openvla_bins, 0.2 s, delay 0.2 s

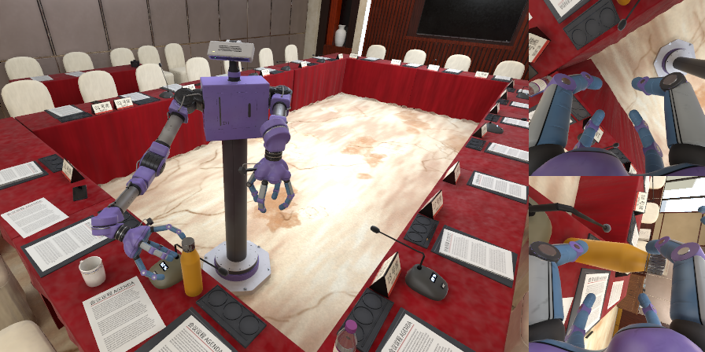R -352 302 1147, 89 45 9, 19 -17 -97, 140, tips 0 -80 179, 79 0 179, 0 80 179, -79 0 179. L 18 96 1126, -7 88 47, -91 -25 33, 79, tips 0 49 179, 49 0 179, 0 -49 179, -49 0 179. Camera 1044, 3 -86 -51

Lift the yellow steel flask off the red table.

142 138 134 127 128 127 182 128 128 128 128 128 128 128 128 128 128 128 128 131 127 122 112 170 155 103 128 128 128 128 128 128 128 128 128 128 128 128
